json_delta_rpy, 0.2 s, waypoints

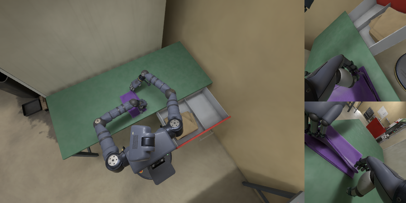R 638 -180 898, 12 3 -99, -8 100 2, 68, tips 15 5 124, 21 88 125, 4 88 125, -12 89 121, -27 91 109. L 424 -140 882, -2 15 -99, -9 98 15, 2, tips 16 -40 123, 21 -57 126, 4 -57 125, -13 -51 122, -28 -53 109. Base. Camera -20 26 2183, 33 -20 -92, -50 -87 1

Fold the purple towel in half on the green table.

{"right": {"position": {"x": -0.1, "y": 0.0, "z": -0.1}, "thumb": {"thumb_x": 0.1, "thumb_y": 0.2, "thumb_z": 0.0}, "index": {"index_x": 0.0, "index_y": 0.2, "index_z": 0.0}, "middle": {"middle_x": 0.0, "middle_y": 0.2, "middle_z": 0.0}, "ring": {"ring_x": 0.0, "ring_y": 0.1, "ring_z": 0.0}, "little": {"little_x": 0.2, "little_y": -0.4, "little_z": 0.0}}, "left": {"position": {"x": -0.7, "y": -3.2, "z": -2.2}, "grip": 0.00, "thumb": {"thumb_x": 2.2, "thumb_y": -18.7, "thumb_z": -7.9}, "index": {"index_x": -0.7, "index_y": 12.7, "index_z": -5.2}, "middle": {"middle_x": 0.6, "middle_y": 6.6, "middle_z": -3.1}, "ring": {"ring_x": 0.1, "ring_y": -0.3, "ring_z": -0.2}, "little": {"little_x": 0.1, "little_y": -0.7, "little_z": 0.0}}}
